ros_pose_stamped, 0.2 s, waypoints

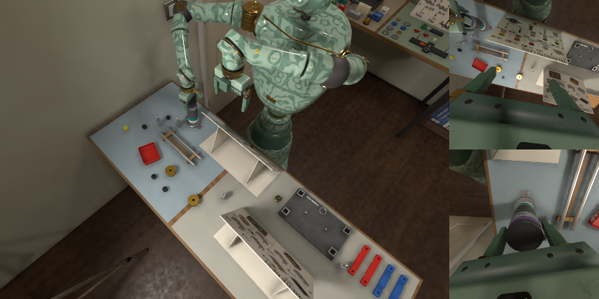R 399 -321 937, -1 1 -100, 97 23 -1, 69. L 475 -3 1294, 0 0 -100, 0 100 0, 110. Base. Camera 923 337 1941, -38 -30 -87, -65 76 2
right_pose: {position: {x: 0.3992, y: -0.3208, z: 0.9368}, orientation: {x: -0.621, y: -0.783, z: 0.000, w: 0.008}}
right_gripper: {position: 0.0695}
left_pose: {position: {x: 0.4755, y: -0.0027, z: 1.2940}, orientation: {x: 0.000, y: -1.000, z: 0.000, w: 0.001}}
left_gripper: {position: 0.1100}
base: {forward: 0.0000, left: 0.0000, turn_left: 0.000}

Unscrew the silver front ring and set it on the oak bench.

right_pose: {position: {x: 0.3989, y: -0.3202, z: 0.9363}, orientation: {x: -0.718, y: -0.696, z: -0.001, w: 0.008}}
left_pose: {position: {x: 0.4754, y: -0.0026, z: 1.2936}, orientation: {x: 0.000, y: -1.000, z: 0.000, w: 0.001}}
base: {forward: -0.0001, left: -0.0001, turn_left: 0.000}
